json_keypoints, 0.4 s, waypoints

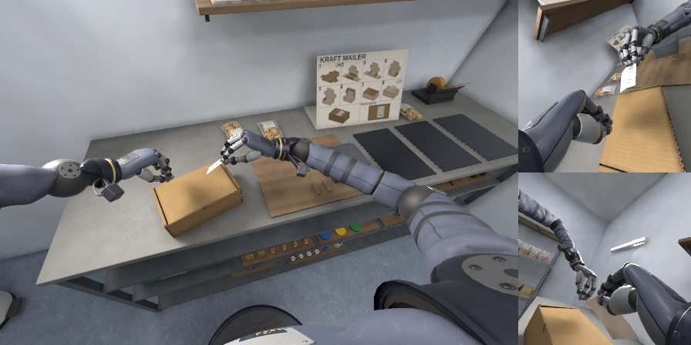R 522 -38 1012, 3 89 -45, 25 43 87, 0, tips 15 41 124, 21 53 125, 4 51 126, -13 48 122, -28 50 109. L 545 131 969, 15 -32 -94, -68 65 -33, 0, tips 14 -39 124, 21 -48 125, 4 -49 125, -12 -51 122, -27 -53 109. Base. Head -16 50. Camera 124 -21 1421, 62 -17 -77, -27 -96 0
{"right": {"points": [518.4, -144.9, 1066.4, 519.9, -42.1, 1003.6, 524.8, -33.5, 1021.0], "thumb": [15.0, 41.3, 123.9], "index": [20.5, 53.3, 125.2], "middle": [3.9, 51.1, 125.6], "ring": [-12.9, 47.8, 121.7], "little": [-27.9, 49.8, 109.4]}, "left": {"points": [527.2, 169.4, 1081.6, 538.0, 138.0, 965.9, 551.7, 125.0, 972.4], "thumb": [13.9, -39.2, 124.1], "index": [21.1, -48.4, 124.9], "middle": [4.0, -49.3, 124.5], "ring": [-12.1, -50.7, 122.0], "little": [-27.5, -53.1, 109.1]}, "base": [0.0, 0.0, 0.000], "head": [-0.273, 0.875]}

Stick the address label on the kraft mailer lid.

{"right": {"points": [542.5, -108.6, 1054.2, 513.0, -6.6, 997.4, 515.5, 2.1, 1015.2], "thumb": [14.2, 52.3, 119.9], "index": [20.2, 46.5, 122.6], "middle": [4.1, 49.3, 124.8], "ring": [-12.5, 46.1, 120.9], "little": [-27.8, 49.7, 109.4]}, "left": {"points": [521.8, 147.9, 1079.3, 540.3, 121.8, 963.2, 553.3, 108.2, 970.1], "thumb": [13.9, -43.2, 122.1], "index": [21.3, -50.3, 124.9], "middle": [4.1, -49.7, 124.2], "ring": [-12.1, -50.6, 122.0], "little": [-27.5, -53.0, 109.1]}, "base": [-0.1, 0.0, 0.000], "head": [-0.271, 0.875]}
